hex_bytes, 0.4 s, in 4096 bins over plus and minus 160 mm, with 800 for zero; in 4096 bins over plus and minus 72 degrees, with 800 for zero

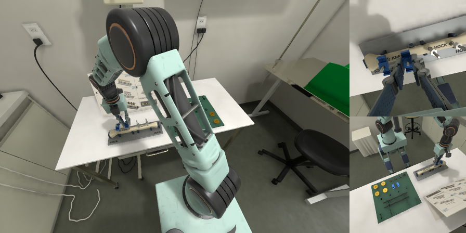R -285 541 410, 1 100 1, 97 -1 26, 17. Base. Camera 1421, 0 76 64, 100 0 0

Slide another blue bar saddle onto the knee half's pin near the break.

8017FF876800800800FFF800800800
